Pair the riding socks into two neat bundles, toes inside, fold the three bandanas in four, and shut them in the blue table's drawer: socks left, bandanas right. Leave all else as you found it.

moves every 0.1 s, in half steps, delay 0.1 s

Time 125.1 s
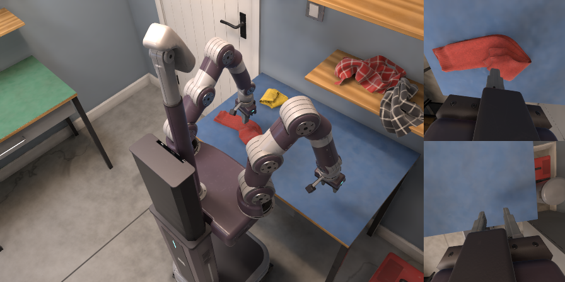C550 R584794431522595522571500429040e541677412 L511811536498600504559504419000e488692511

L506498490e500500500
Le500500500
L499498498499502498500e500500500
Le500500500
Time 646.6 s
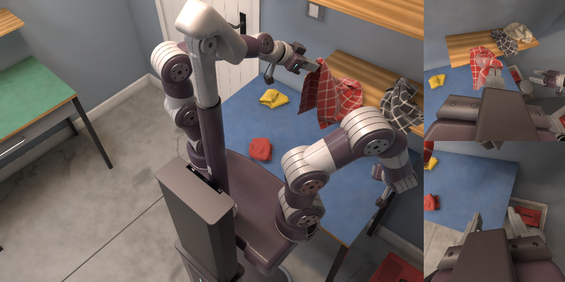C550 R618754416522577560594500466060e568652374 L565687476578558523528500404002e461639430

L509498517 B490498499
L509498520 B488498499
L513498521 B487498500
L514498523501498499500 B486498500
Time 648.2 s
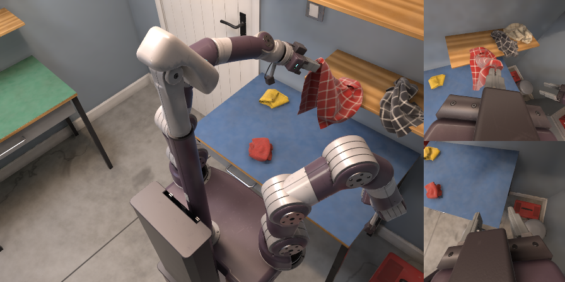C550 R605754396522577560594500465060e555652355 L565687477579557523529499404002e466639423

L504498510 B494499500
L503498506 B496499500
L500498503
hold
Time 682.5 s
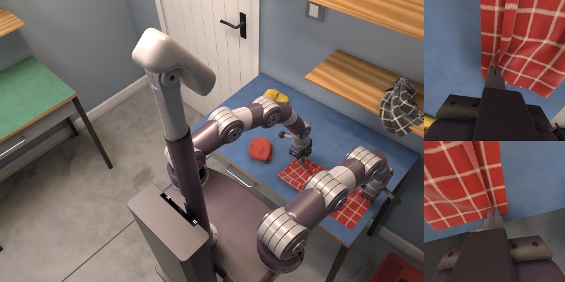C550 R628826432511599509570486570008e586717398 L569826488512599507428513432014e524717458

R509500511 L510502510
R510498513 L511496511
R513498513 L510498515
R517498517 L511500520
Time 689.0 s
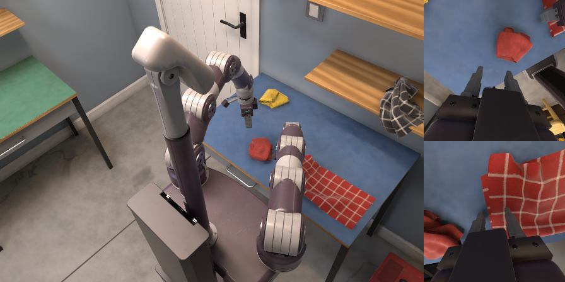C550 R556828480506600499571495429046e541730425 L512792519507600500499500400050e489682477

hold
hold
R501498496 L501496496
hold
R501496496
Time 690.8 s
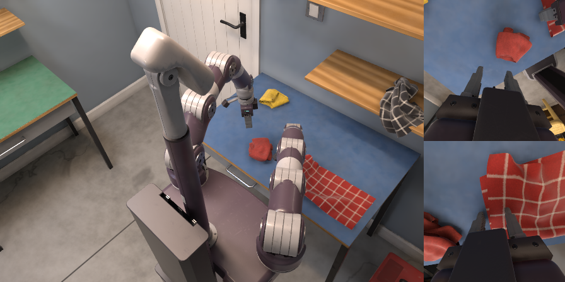C550 R557829480505600499571496430046e542732425 L512792518507600500499500400050e489682477

hold
hold
R501502496501500499494
R504502493
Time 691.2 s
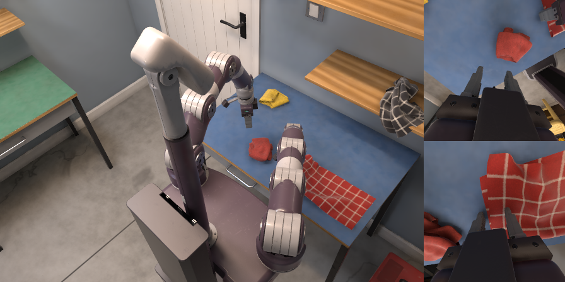C550 R557829480505600500571496430040e542731425 L512792518507600500499500400050e489682477

R504504490499502499493
R506502489
R507502487499500499490
R508504489499500499490
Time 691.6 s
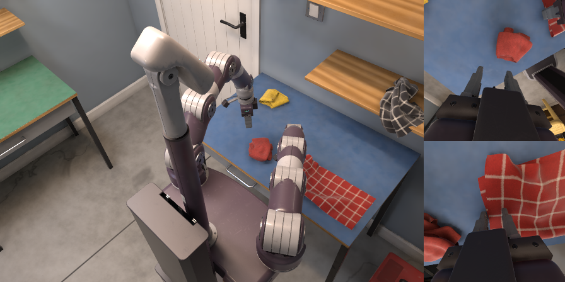C550 R558829479505600499570496429024e543730425 L512792519507600500499500400050e489682477

R507504490500500500494
R506504489
R506504489500500500492
R507504487
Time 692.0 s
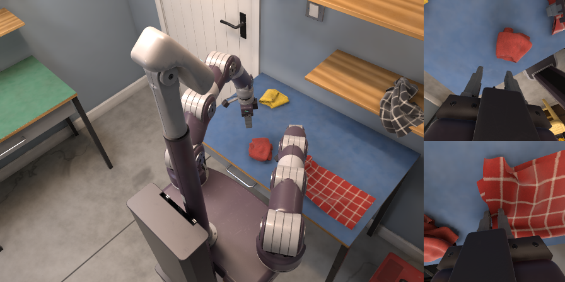C550 R559829478505600499571496429015e544729425 L512792519507600500499500400050e489682477

R507504487499500499493
R507504487
R506504489500500500493
R507504487500500500493
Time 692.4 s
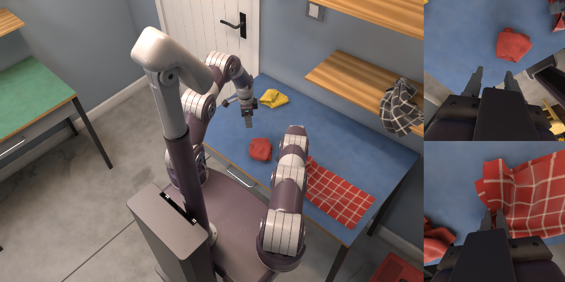C550 R560829477505600499571496429013e544728425 L512792519507600500499500400050e489682477

R506506489499500499494
hold
R503504491
hold
hold
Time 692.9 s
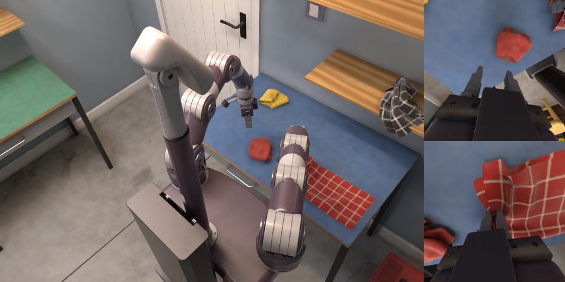C550 R561829477505600499570496429013e545728425 L512792519507600500499500400050e489682477

hold
R501502493
R503498491
R503492491
R501488493
R500486494
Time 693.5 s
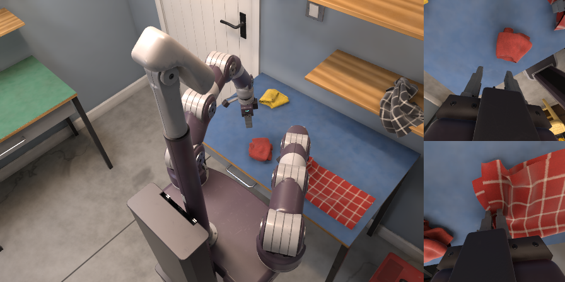C550 R561828476506600499570495429013e545725425 L512792519507600500499500400050e489682477

R501486493501500501500
R503486494 L500498497
R503488494
R503488494
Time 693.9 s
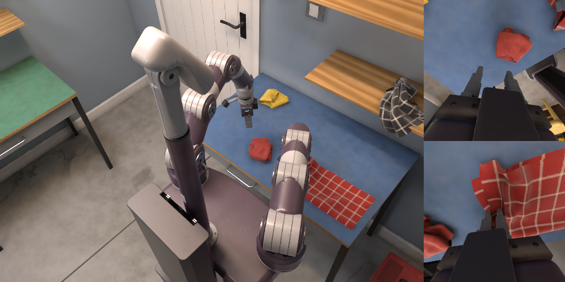C550 R561826475505600500571496429013e546722425 L512792518507600500499500400050e489682477

R503488494
R503486494
R503486494
R503488494
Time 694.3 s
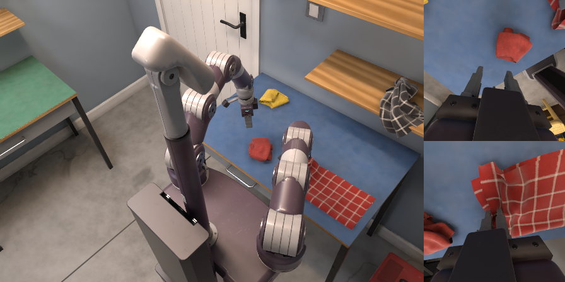C550 R562824475505600500571496429013e546719425 L512792519507600500499500400050e489682477

R503488494
R503488494
R503488494
R504486493
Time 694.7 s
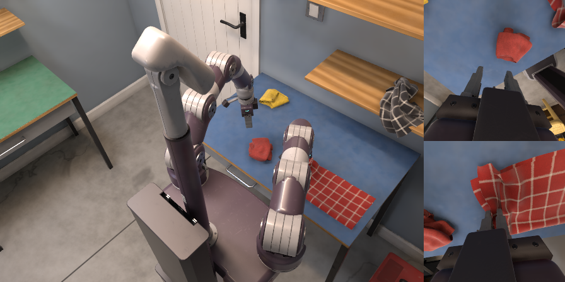C550 R563822474505600499571496429013e546716425 L512792519507600500499500400050e489682477

R504488493
R504490493
R504488493501500501500
R504488493
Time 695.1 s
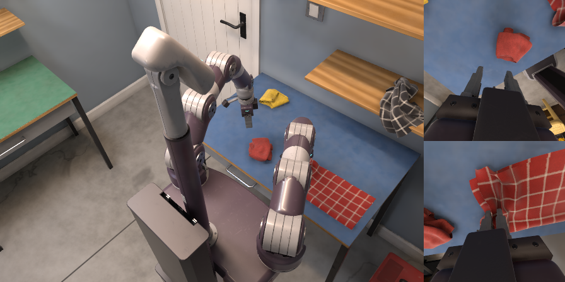C550 R564819473505600500571496429013e547713424 L512792519507600500499500400050e489682477

R504490493
R504488493
R504488493
R504488493
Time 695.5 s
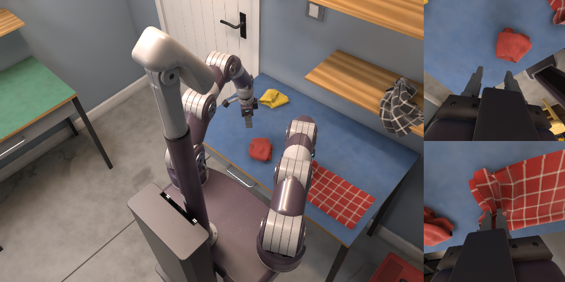C550 R565817472504600500571497429013e548711424 L512792519507600500499500400050e489682477

R504488493
R504488493
R506490491
R506490491
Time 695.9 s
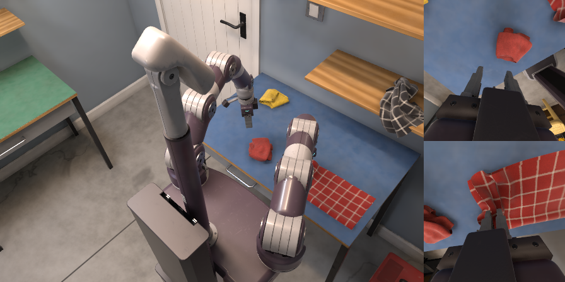C550 R566815471504600500571497429013e549708423 L512792519507600500499500400050e489682477

R506490491
R506490491
R504490490
R503490491501500501500
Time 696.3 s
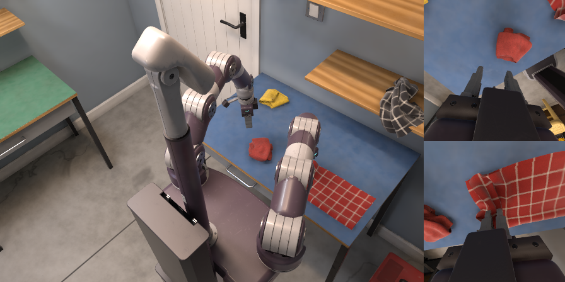C550 R567813470504600500571497429013e550706423 L512792519507600500499500400050e489682477

R504490493
R507490493
R507490493
R506490491
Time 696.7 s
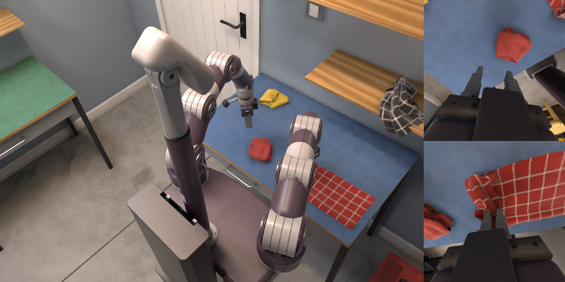C550 R568812469504600501571498429013e551704422 L512792518507600500499500400050e489682477

R506490491
R506490491
R507492490
R507492490
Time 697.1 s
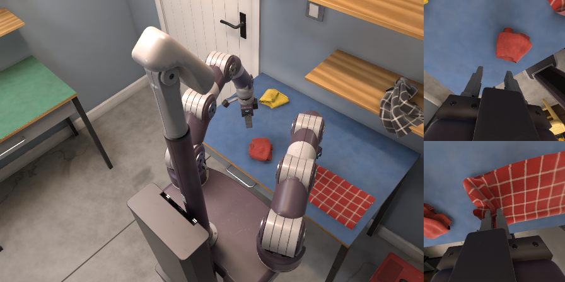C550 R569810468504600501571498429013e551702421 L512792519507600500499500400050e489682477

R506490491
R506490491
R507492490
R507492490
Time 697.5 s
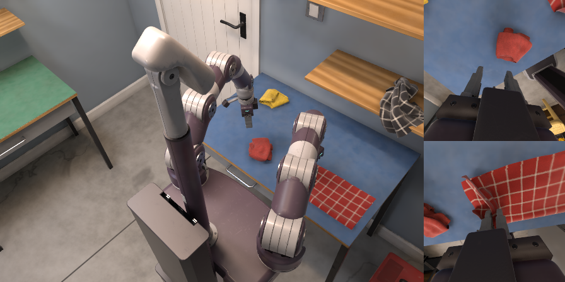C550 R571808466504600501571498429013e552700420 L512792519507600500499500400050e489682477

R506492491
R506492491501500501500
R506494491
hold
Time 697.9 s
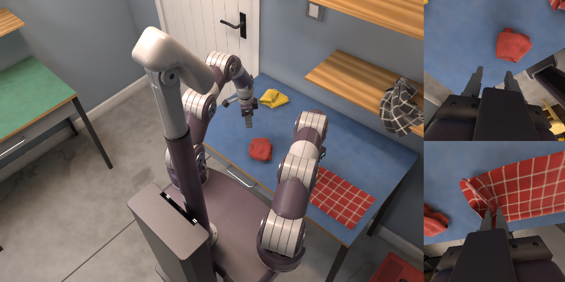C550 R572807465503600501571499429013e553698419 L512792519507600500499500400050e489682477

R500496497
hold
hold
hold
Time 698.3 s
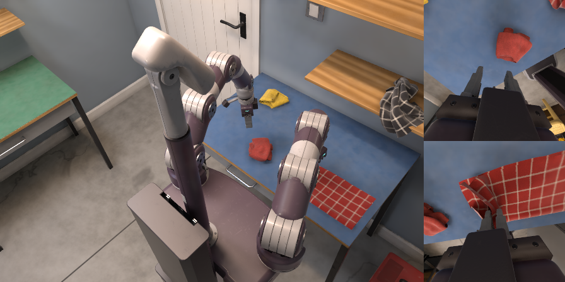C550 R572807464503600501571499429013e553698419 L512792519507600500499500400050e489682477

hold
hold
hold
hold
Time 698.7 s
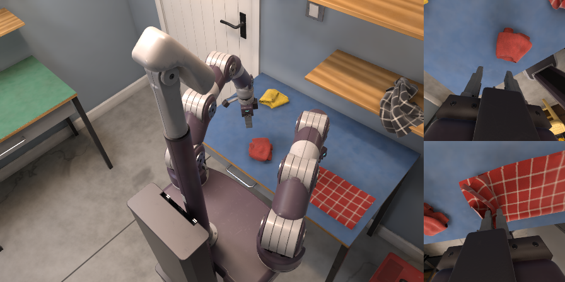C550 R572807464503600501571499429013e553698419 L512792518507600500499500400050e489682477

hold
hold
hold
hold
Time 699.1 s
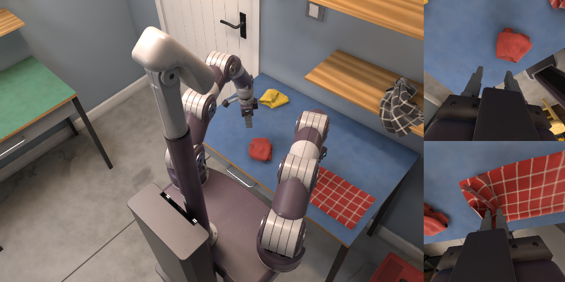C550 R572807464503600501571499429013e553698419 L512792519507600500499500400050e489682477

hold
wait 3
R493504504
R483510514500500497500
R476518521499500496500
